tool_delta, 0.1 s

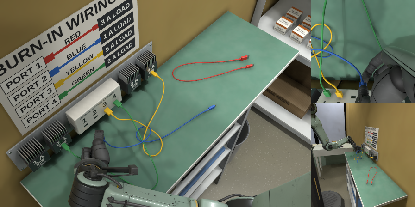R -152 836 464, -8 10 99, -12 99 -11, 0, tips 22 45 129, 26 67 131, 8 54 75, -13 52 66. Base. Camera 928, 0 82 57, 100 0 0

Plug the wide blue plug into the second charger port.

R506499523499499498501t501510495i501489493m500500500r500500500 B500500500
